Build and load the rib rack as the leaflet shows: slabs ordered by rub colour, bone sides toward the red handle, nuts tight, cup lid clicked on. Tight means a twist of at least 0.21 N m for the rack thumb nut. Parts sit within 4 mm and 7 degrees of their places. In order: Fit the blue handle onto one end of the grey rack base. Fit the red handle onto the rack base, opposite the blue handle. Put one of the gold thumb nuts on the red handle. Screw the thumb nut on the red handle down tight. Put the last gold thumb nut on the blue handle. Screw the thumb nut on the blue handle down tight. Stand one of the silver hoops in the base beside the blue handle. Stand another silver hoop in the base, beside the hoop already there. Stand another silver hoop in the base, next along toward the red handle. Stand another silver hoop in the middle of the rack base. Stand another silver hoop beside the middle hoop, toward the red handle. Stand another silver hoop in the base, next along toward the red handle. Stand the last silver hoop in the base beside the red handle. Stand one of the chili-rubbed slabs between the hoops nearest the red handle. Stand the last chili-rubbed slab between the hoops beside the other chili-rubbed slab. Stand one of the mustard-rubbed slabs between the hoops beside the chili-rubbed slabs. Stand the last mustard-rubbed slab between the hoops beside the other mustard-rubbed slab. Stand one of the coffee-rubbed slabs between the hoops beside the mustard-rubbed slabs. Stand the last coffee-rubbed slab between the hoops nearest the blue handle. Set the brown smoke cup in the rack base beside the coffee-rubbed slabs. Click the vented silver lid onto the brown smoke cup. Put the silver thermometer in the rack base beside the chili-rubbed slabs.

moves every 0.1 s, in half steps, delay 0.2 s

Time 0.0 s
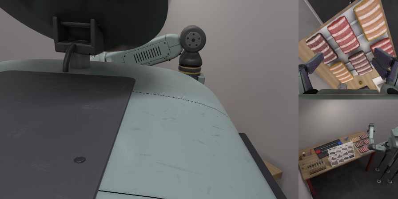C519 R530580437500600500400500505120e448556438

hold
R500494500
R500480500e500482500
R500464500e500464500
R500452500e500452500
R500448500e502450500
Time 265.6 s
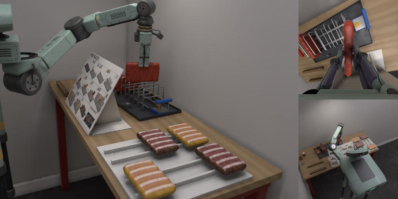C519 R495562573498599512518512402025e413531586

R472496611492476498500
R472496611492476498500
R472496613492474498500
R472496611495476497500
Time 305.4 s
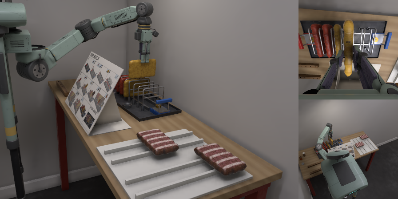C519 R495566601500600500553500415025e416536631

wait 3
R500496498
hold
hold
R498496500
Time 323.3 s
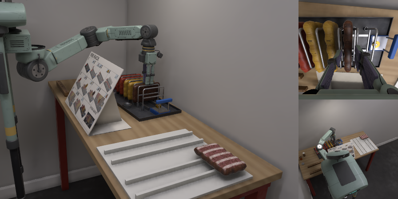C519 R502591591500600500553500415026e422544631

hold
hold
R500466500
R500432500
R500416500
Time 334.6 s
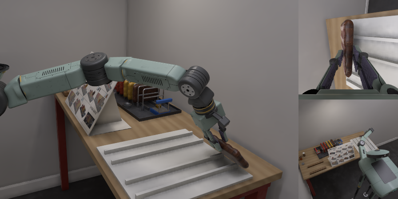C519 R561596445547585524425553461025e457552479

R492422500498482501500
R476404496494464509492
R447406489488448514500
R421422484486440513500
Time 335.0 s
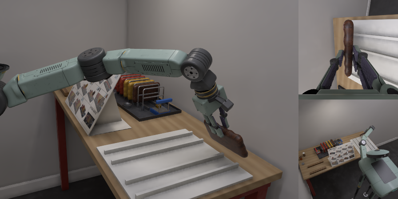C519 R559581445541587528429549450025e456546470

R403442485487440511500
R392460485487442511500
R387472498485444511500
R389476515483444508500
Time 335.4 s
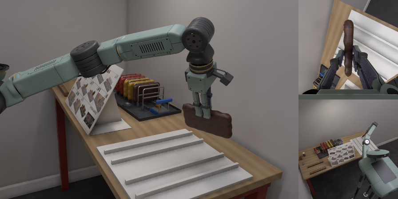C519 R540569442520593531453537420025e453539466

R399476547482440508500
R418476572480440507500
R439480594476434504500
R454480606475430500500
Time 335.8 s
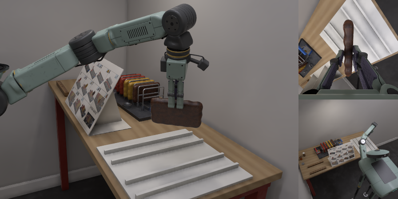C519 R520564450504597522489523403025e448534485

R468480609478432498500
R479480608480440497500
R487484600484450496500
R491486584489460495500
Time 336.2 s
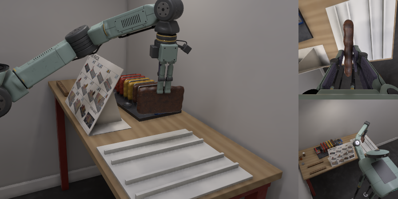C519 R513560472498600505536506407025e438533505

R494490548495478497500
hold
R500498500
hold
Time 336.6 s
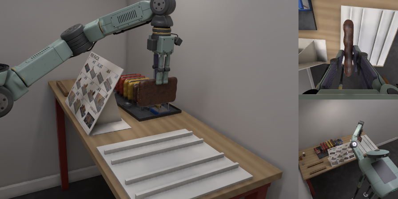C519 R512559484501600500553499415025e433533512

hold
B501502500
B503506500
B505512500
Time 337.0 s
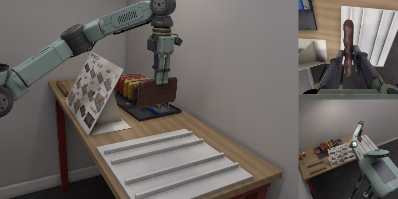C519 R512559484500600500552500415025e433533512

B507517500
B509521500
B511524500
B512528499
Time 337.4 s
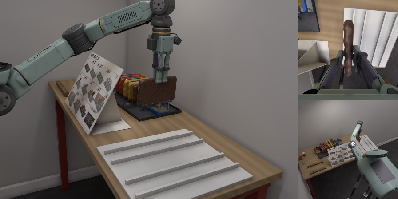C519 R511559491500600500553500415025e433533519

B514533499
B515536500
B517539500
B518541500
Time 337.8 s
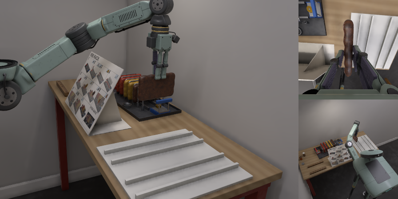C519 R511559507500600500552500415025e432533533

B519543499
B519544499
B519545499
B519545500
